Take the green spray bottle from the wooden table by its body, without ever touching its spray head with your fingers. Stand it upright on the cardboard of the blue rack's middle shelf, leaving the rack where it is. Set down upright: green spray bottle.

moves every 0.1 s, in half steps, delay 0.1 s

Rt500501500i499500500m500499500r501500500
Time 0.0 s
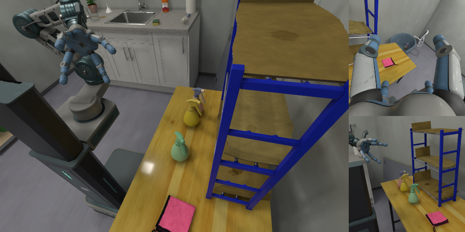C547 R426561371536532413409534475160t500407658i593500658m500593658r407500658e343550448

R510508501501500504500t500512500i488500500m500488500r512500500
R524522504500500511500
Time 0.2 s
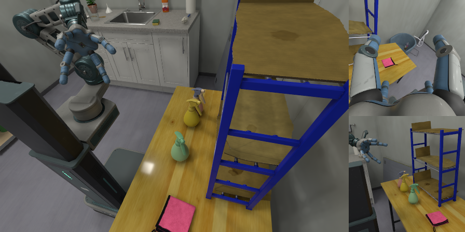C547 R427562371536533413409534475160t500410658i590500658m500590658r410500658e343549448

R545542508500498520500t500511499i489500499m500489499r511500499
R561560512498496528500t500511499i490500499m500490499r510500499
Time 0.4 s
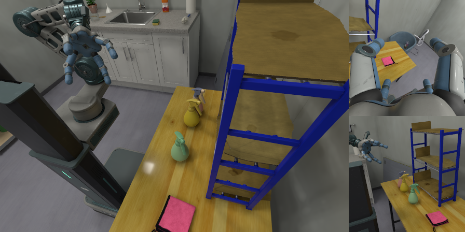C547 R431566372534536413407528475143t500419658i581500658m500581658r419500658e348546447

R568574516496492533500t500512500i489500500m500489500r511500500
R571582518496488535500t500512500i488500500m500488500r512500500
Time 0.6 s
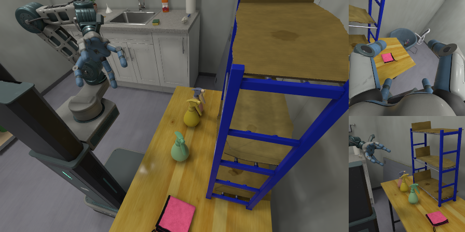C547 R438573373532538413405516473129t500427657i575500657m500575657r425500657e356542445

R567586517496484535500t500506500i488500500m500488500r512500500e581468506
R563586516498482534500t500505500i495500500m500495500r505500500e575472511
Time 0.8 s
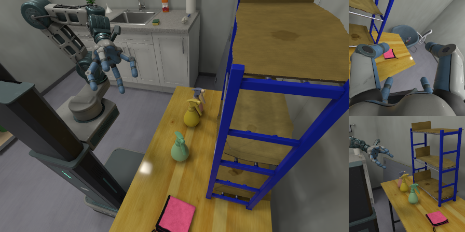C547 R445582375531541414405503468116t500433657i568500658m500568658r432500658e365539445

R553590515499478533500t500503500i496500500m500496500r504500500e568480510
R547590512501476531500t500509500i490500500m500490500r510500500
